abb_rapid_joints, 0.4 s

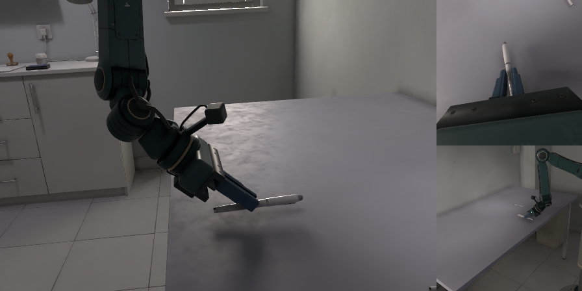R joints 11 59 134 39 -50 56, 395 -210 28, 53 -52 -66, -70 -71 -1, 11. Camera -33 -519 311, 72 61 -34, 63 -77 -5
MoveAbsJ [11.4,59.5,133.7,39.1,-49.7,55.6], vmax, fine, tool0;
g_MoveTo 10.5;

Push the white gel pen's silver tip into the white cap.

MoveAbsJ [11.3,61.7,133.0,40.7,-51.3,56.9], vmax, fine, tool0;
g_MoveTo 0.0;
